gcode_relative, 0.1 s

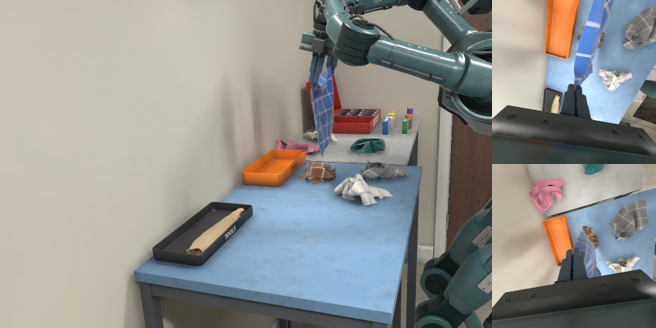R 505 -153 340, 24 -10 -96, -97 0 -25, 2. L 502 56 345, 26 0 -96, -96 1 -26, 2. Base. Camera 125 1398 499, 40 -87 -28, -92 -40 -7

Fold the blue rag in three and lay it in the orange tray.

T1 G91 G1 X0.0 Y0.0 Z0.0 A0.0 B0.0 C0.0 S0.0
T2 G91 G1 X0.0 Y0.0 Z0.0 A0.0 B0.0 C0.0 S0.0
